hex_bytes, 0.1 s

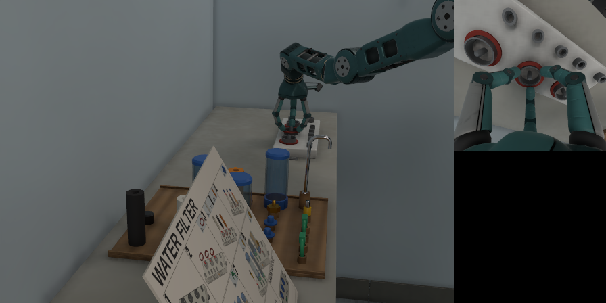R 211 496 1784, 0 100 0, -18 0 -98, 41, tips 0 -28 152, 25 14 152, -25 14 152. Base. Camera 554, 0 31 95, 100 -1 0

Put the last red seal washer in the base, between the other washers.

800800800800800800D2C8007AD81986683A82079A83A820800800800
